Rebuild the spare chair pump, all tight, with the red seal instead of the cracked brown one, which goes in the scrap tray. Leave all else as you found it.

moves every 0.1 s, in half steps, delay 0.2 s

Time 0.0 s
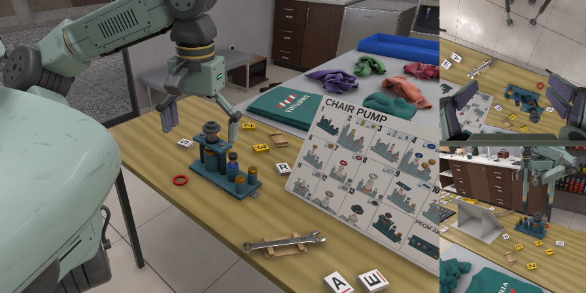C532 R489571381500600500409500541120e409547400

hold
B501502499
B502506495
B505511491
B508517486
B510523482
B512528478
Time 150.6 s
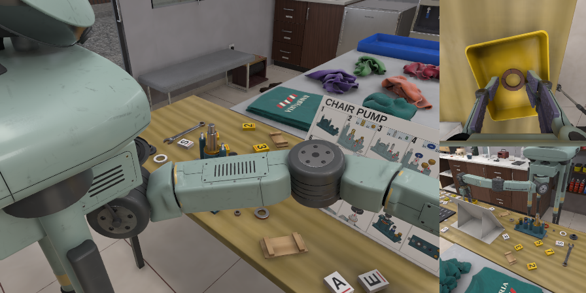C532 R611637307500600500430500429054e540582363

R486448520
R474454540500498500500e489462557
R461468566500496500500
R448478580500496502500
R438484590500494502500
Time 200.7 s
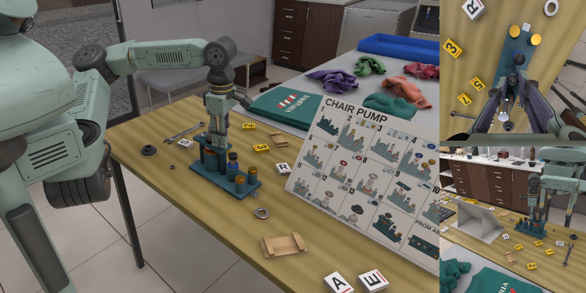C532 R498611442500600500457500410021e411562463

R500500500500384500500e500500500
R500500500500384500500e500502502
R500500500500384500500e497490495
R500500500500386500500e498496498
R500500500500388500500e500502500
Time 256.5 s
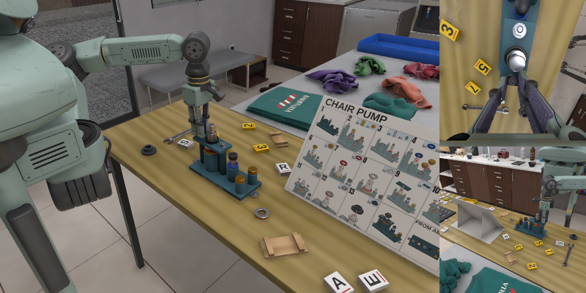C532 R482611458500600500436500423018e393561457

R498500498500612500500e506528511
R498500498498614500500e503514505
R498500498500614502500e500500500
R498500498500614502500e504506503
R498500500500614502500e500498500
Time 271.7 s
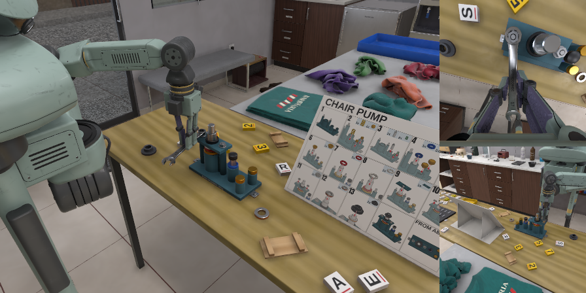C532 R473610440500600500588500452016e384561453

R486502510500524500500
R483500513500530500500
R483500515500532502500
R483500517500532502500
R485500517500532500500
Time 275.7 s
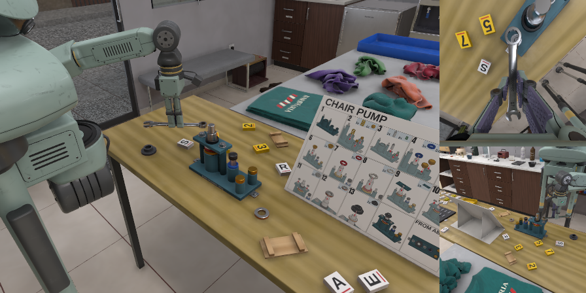C532 R465604461500600500494500400016e377563450

R540482481500460500500e539490518
R542486481500462500500e538484513
R541488479500462500500e537480509
R541490475500460500500e538492515
R540492473500460500500e539500518
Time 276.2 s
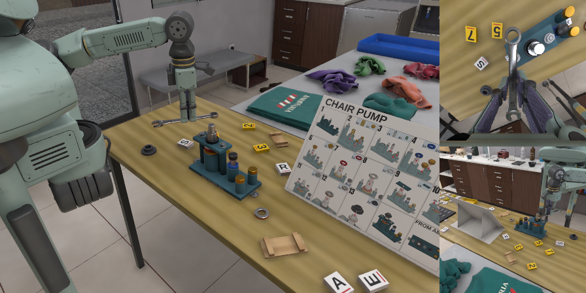C532 R474598457500600500529500404016e386556452

R538494472500462500500e541506520
R536496470500462498500e537496511
R535498468500462498500e535496511
R533498465500460500500e537498511
R533500464498460500500e540506516
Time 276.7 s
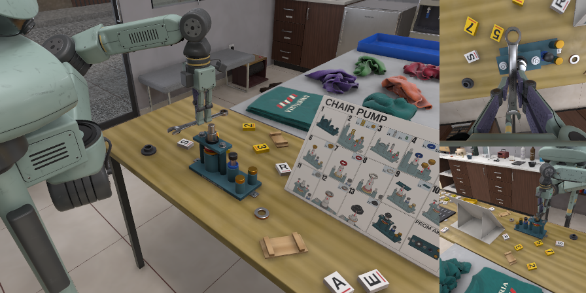C532 R485596450500600500561500421016e397555455

R529504463498462500500e538506513
R528504460500462500500e533496506
R526506460500460500500e535502509
R524508460500460500500e533506510
R520512461498460500500e534514513
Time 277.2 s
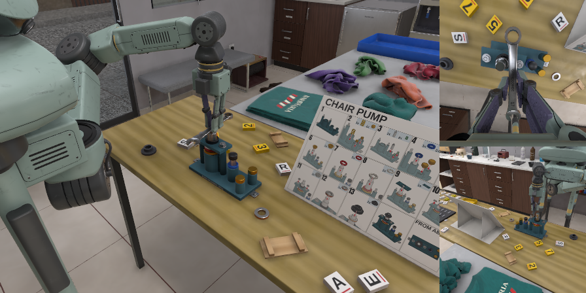C532 R493597440500600500585500448016e406555458

R518516459500462500500e531506508
R516518460500462500500e528502505
R514522460500460500500e529510507
R511528465498460500500e523508506
R509532473498464500500e519512508
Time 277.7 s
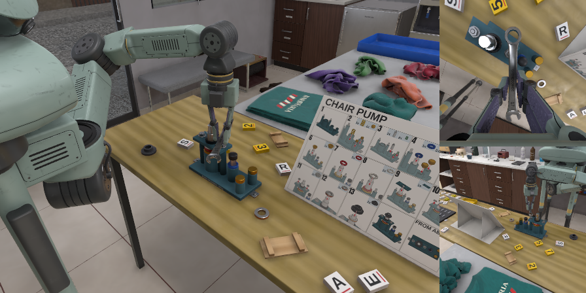C532 R498601429500600500598500481016e415556460

R505530483500474500500e514520511
R502524490500484500500e510526512
R500512498500492500500e505516507
R500502500
hold
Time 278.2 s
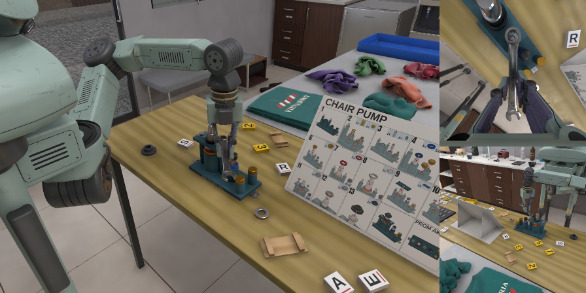C532 R500608423500600500600500509016e420560463

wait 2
R502502500
R502506498
hold
R500504500
hold
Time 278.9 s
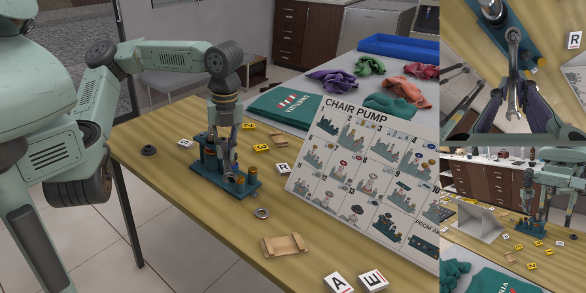C532 R500609423500600500600500510016e421561463

R500502500
hold
R500502500
hold
R500502500
hold
R498502500
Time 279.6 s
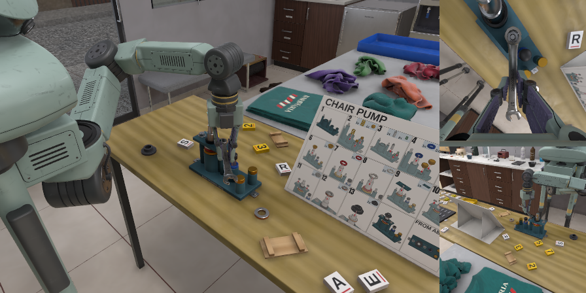C532 R500610423500600500600500510016e421561463

hold
R500502500
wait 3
R500502500
R498506500
R492504500500512500500
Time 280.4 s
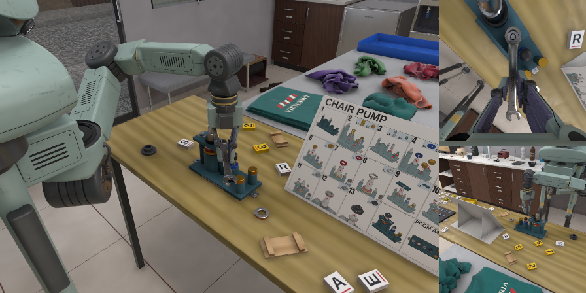C532 R500611423500600500600500510016e421562463

R484500501500524500500
R478498500500532500500
R479500502500532500500
R479500504500532500500
R479500504500532502500
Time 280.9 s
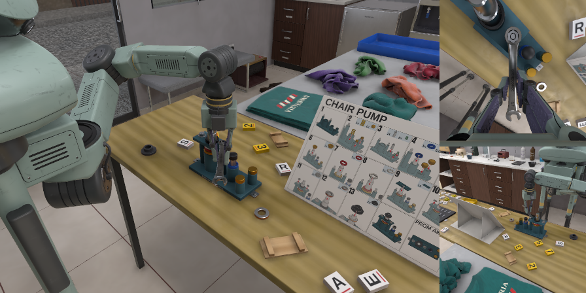C532 R497611422500600500600500495016e418565464

R478500506500532502500
R480500507500532500500
R480500508500532500500e478508500
R480500510500532502500e474494495
R480500510502532502500e474494495
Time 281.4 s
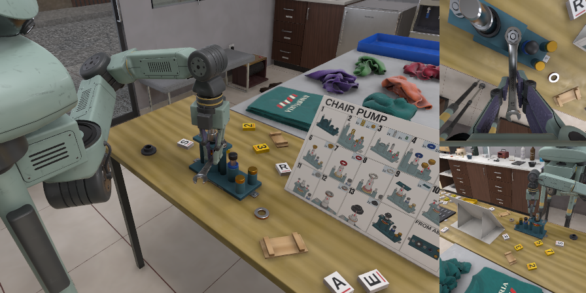C532 R491611424501600500593499464016e414570466

R481500513502532500500e475494493
R481500513502534500500e471488491
R481500515502534500500e477498494
R483500517502534500500e482512499
R485500517502532500500e482506497
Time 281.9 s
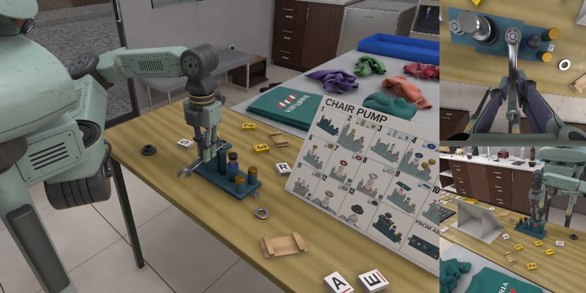C532 R487611427500600499579499439016e407569464

R490500512502522500500e487498495
hold
hold
hold
R494500509502514500500
R489500514502524500500e485498495
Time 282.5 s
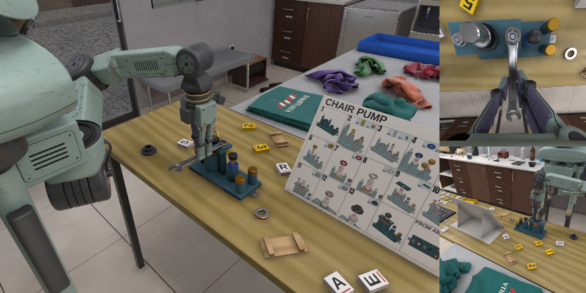C532 R484611429500600499568499426016e403570464

R488500518502528500500e478486490
R488500518502530500500e479492492
R488500518502528500500e486506497
R490500521502530500500e485500495
R490500521502530500500e479490490
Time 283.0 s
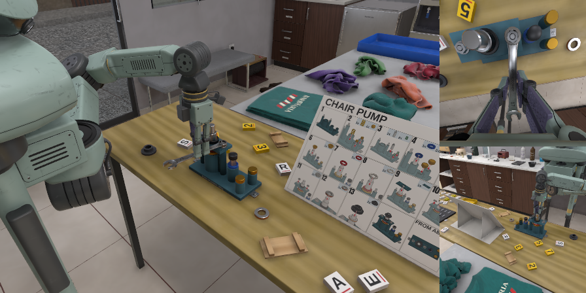C532 R482611431500600499556499417016e399570463

R492500521502528500500e483494493
R495500515502520500500
hold
hold
hold
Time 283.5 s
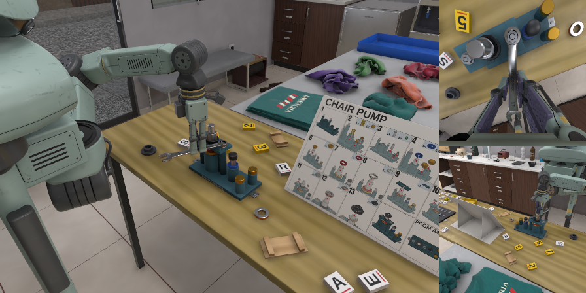C532 R480611435500600499536499407016e396569461

R500500500502496500500
R503500494502488500500
R503492494502488500500
R503482496
R503474496500504500500
R505474495500516500500
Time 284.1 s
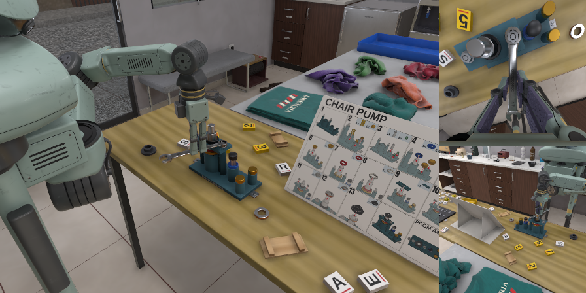C532 R481611434500600500540500408016e396568461

R510478488500526500500
R518484481500534500500
R521492475500538500500
R523498474500540500500
R523502476500538500500
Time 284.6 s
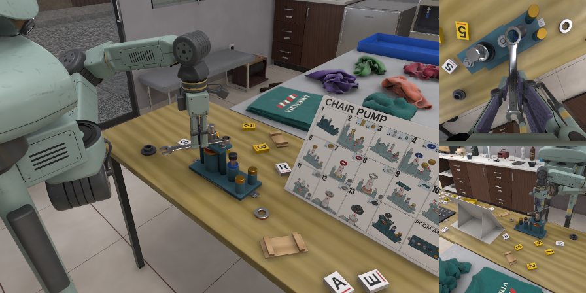C532 R483605432500600500525500403016e401566462

R523502476500538500500
R523504474500540500500e528488503
R523506474500540498500e525478497
R521506473500538500500
R521506475500538500500
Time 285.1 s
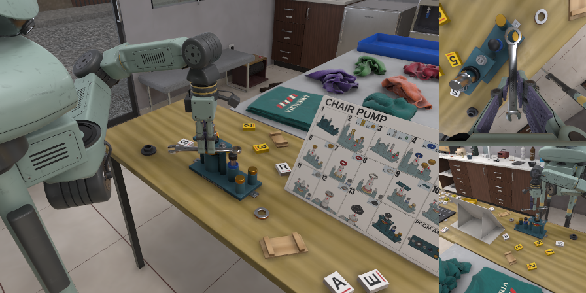C532 R489605425500600500488500401016e411567464

R523506476498538500500
R523506474498538500500
R521506475500538500500
R521506475500538498500
R523506474500538498500
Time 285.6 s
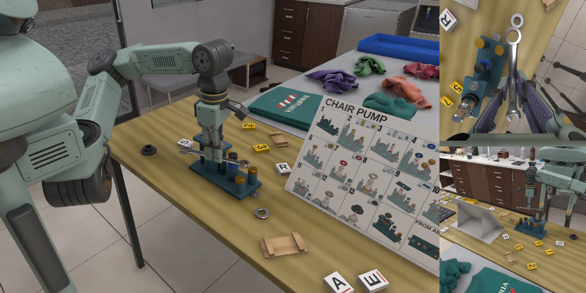C532 R495607418500600500454500411016e421567466

R523508474500538500500
R523508476500538500500e530486493
R523508476500538500500e524478490
R521506475500540500500e532492494
R521508473500540500500
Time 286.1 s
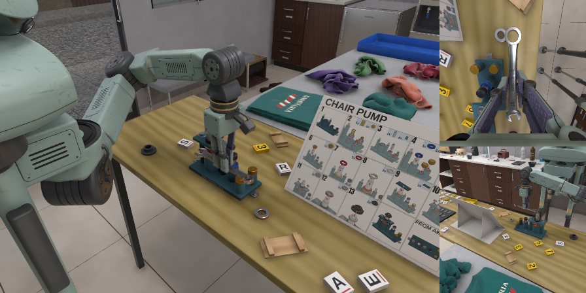C532 R501609412500600500426500432016e431569466

R523510476500538500500
R521510475500538500500
R521508475500538498500
R523508476500538498500
R523510476500540500500
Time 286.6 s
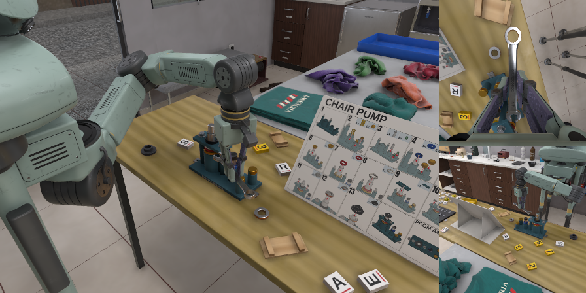C532 R506611406500600500409500460016e442570465

R523510476500540500500e532498490
R521510475500538500500e523480486
R521508475500538500500e527486487
R521510475500538500500e532502490
R521512475498538500500e536514491
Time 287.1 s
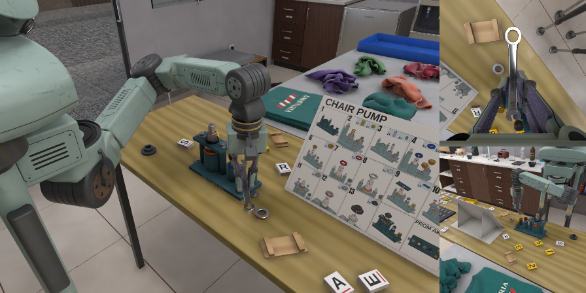C532 R513614398500600500400500498016e451570462

R521510475500538498500
R521510475500538498500
R521512475500538500500
R522512478500538500500
R523512476500540500500
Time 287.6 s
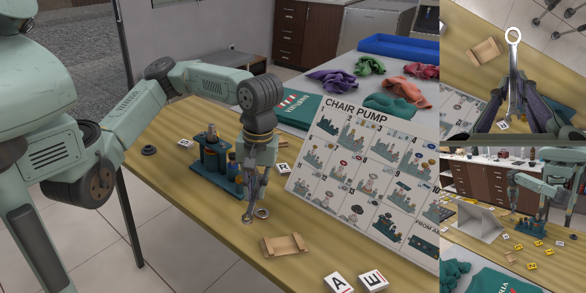C532 R518617392500600500406500533016e460572459

R521512475500538500500
R519514477500538500500e521488484
R519514477500538500500e517482485
R521512477500538498500e521496486
R521514477500538498500e527512487
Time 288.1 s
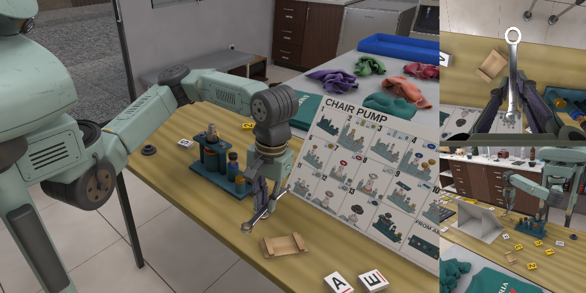C532 R524621386500600500423500564016e469575455

R521518477500540500500e529516485
R519518477500538500500
R518520479500538500500
R518520481500538498500
R515524485498540500500
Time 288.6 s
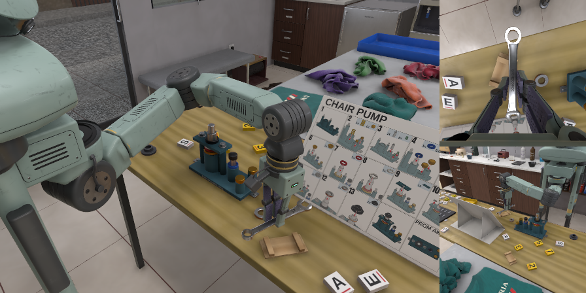C532 R529625379500600500451500587016e476576451

R510528488498536500500
R507532493500526500500
R503534494500514498500
R500528498500506500500
R500520500500502500518
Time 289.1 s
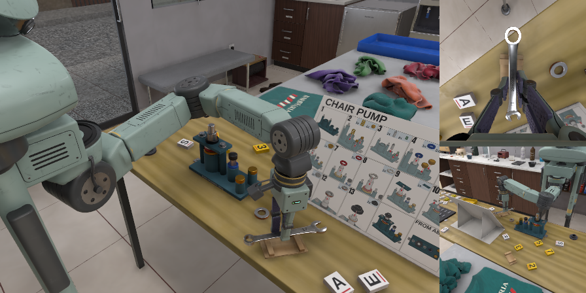C532 R533632376500600500481500598016e481582449

R500510500
hold
hold
hold
hold
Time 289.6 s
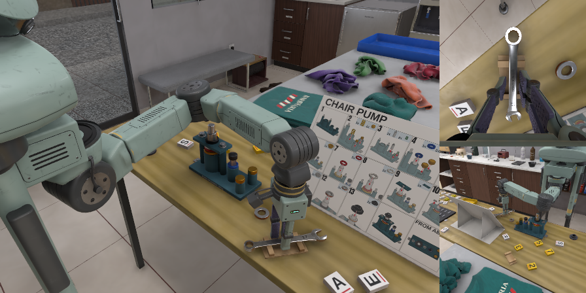C532 R533637376500600500483500599029e481584449

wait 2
R500488500
R500474502
R499466506
R495468515
R487476534
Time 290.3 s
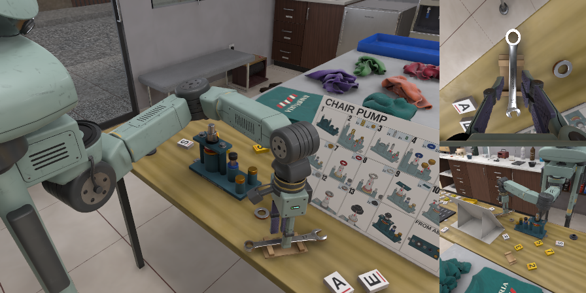C532 R533633376500600500483500599034e481583449

R481486556500500500518
R473494580
R469500592
R470506582
R478514561
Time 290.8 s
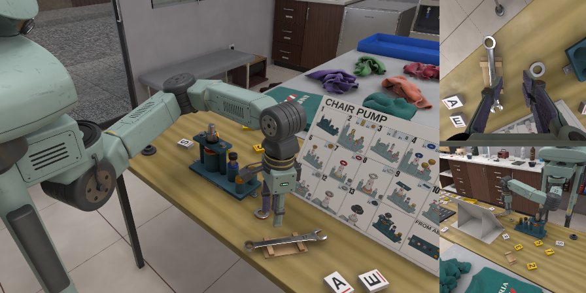C532 R528629390500600500483500599043e471582456

R487520536
R495522517
R499514504
hold
hold
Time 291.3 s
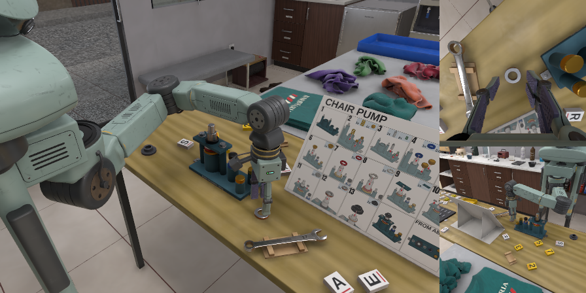C532 R524633401500600500483500599052e458586463

R500500500
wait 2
R500506500
R502516500
R502526502
R502532500
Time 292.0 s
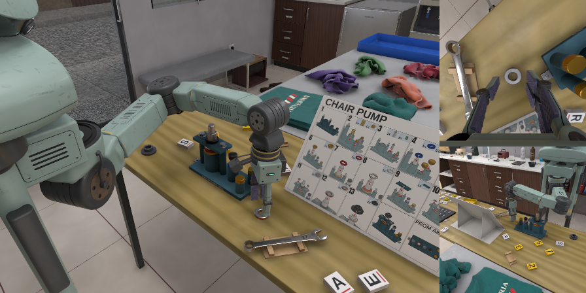C532 R524634401500600500483500599052e459586463

R500526500
R500516500
R500506500
hold
hold
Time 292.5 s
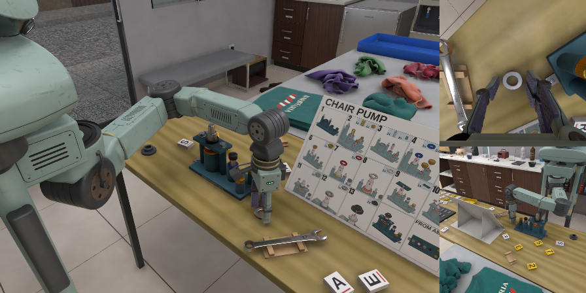C532 R524640402500600500483500599052e459589463

R500500500500500500477
hold
hold
hold
hold
hold
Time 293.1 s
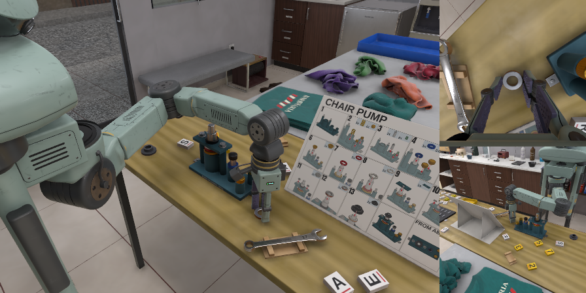C532 R524640402500600500483500599037e459589463

hold
hold
R500500500500500500490
hold
hold
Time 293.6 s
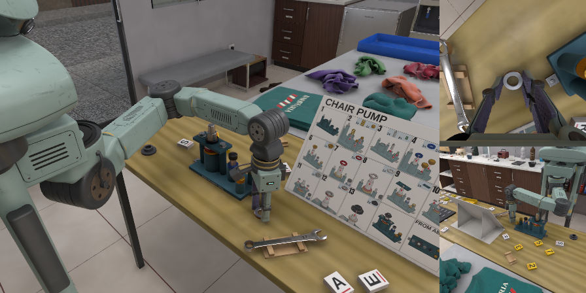C532 R524640402500600500483500599037e459589463

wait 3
R500488500
R500476500
R500462500
R497454504500498500500
R489444516500492500500e477450502
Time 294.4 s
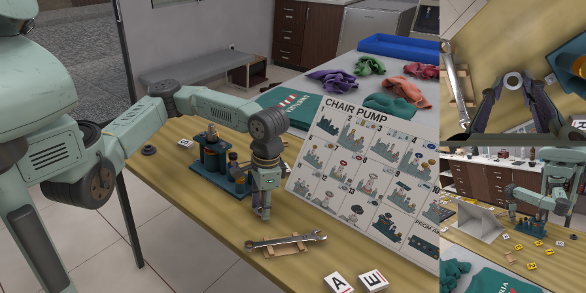C532 R524638402500600500483500599036e459588463

R480436531500486500500e458436504
R466432549500484500500e441448509
R458432561500482502500
R453438568500480502500e417458509
R450442572500480502500e408448503
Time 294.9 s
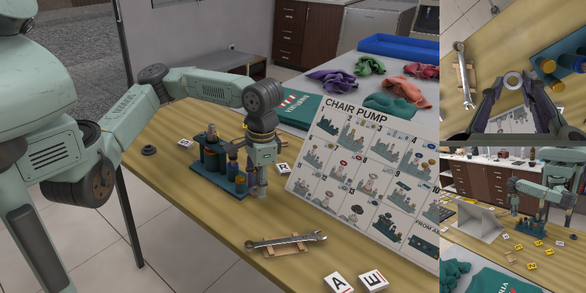C532 R520623408501600500475500597036e450576464

R447444576500480500500e408462501
R447446578500480500500e414478500
R447450578502482502500
R447450578502482502500
R449450578502480500500
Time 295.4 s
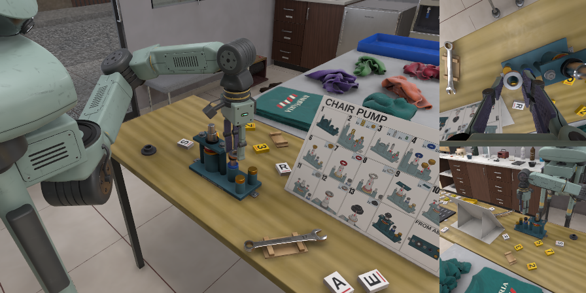C532 R508608425501600500460501591036e427567466

R450454574500482500500e434478485
R458470561500484502500e437464478
R467486547502488502500e455474481
R481506527502492500500e475498493
R491516515e486508499
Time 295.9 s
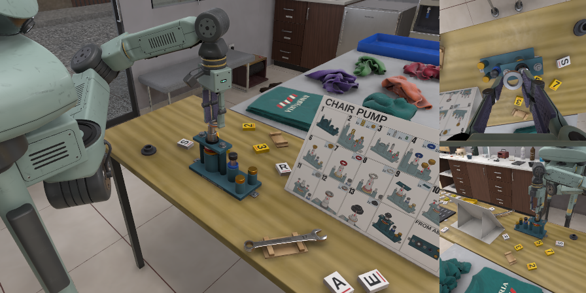C532 R493595446500600499444501583036e409563463

R497514506500498500500
R500506502
hold
hold
R502506500
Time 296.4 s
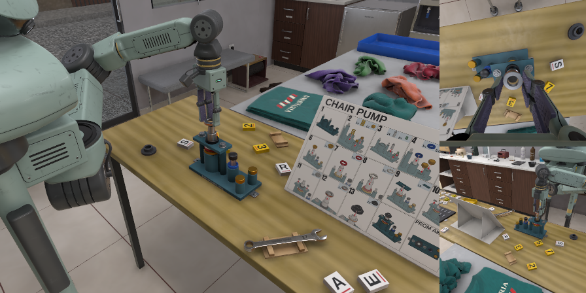C532 R491597450500600500440500580036e405563462

R502514500
R502524500
R500528500
R500526500
R500520500500500500515
R500512500
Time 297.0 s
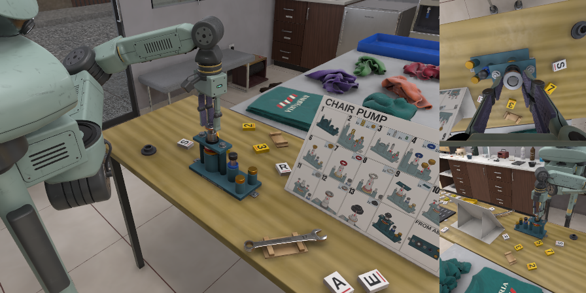C532 R491602450500600500440500580036e405565463

hold
hold
hold
hold
hold
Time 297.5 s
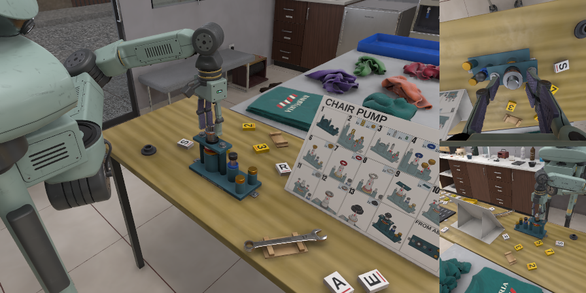C532 R491605450500600500440500580052e405567463

hold
R500488500
R500474500
R498458500
R495454503500498500500
R480466510500496500500
R462484519500494500500
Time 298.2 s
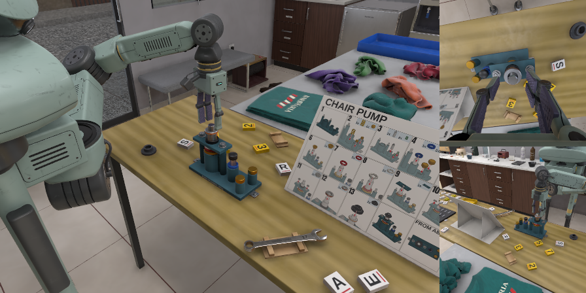C532 R491598450500600500440500580052e405564462

R440508529500492500500
R421528540500492500494e415518478
R412540545500490500500e403512465
R408544546500490500500e399504453
R408546546500490500500e407512452
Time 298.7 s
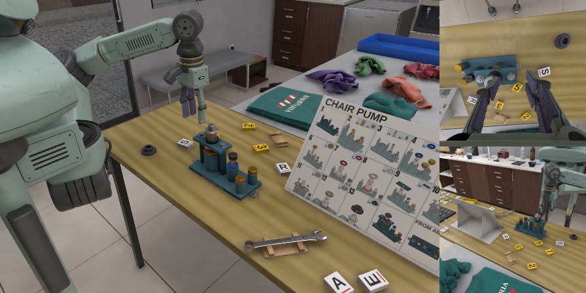C532 R477599457500600500435500576048e393566459

R410546544500488502500e420528459
R410548544500488502500e426536460
R410548544500490502500e431510446
R412552545500490500500e437510445
R415556543502488500500e440526450
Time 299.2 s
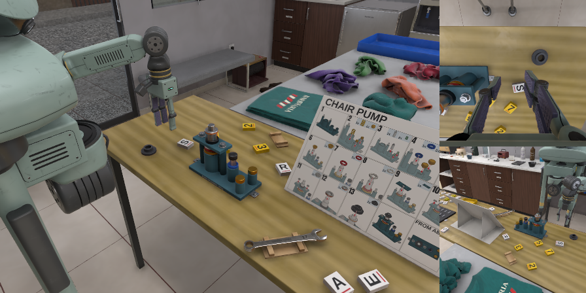C532 R452611469500600500428501569046e369572448

R428562535502490500500
R444564526500492502500
R466554516500494502500
R486534508
R498516502
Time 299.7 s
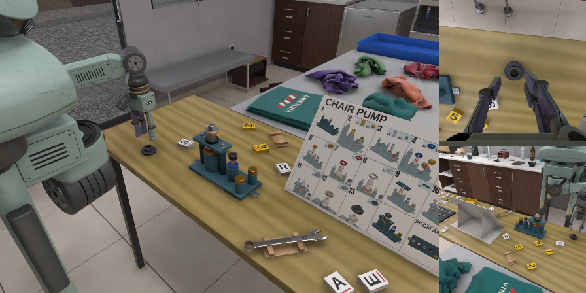C532 R433627478500600499422501563046e355579436

hold
hold
hold
R502508498
R503518496
R503530496
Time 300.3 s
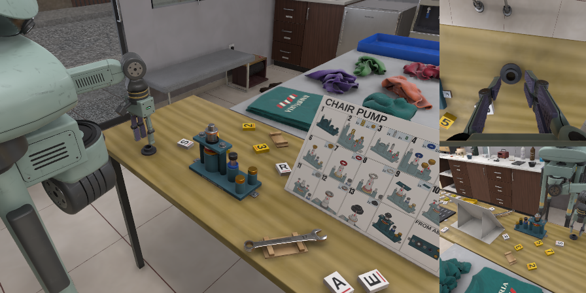C532 R433630479500600500422500562046e354581436

R502536498
R502530498
R502520498
R500508500
hold
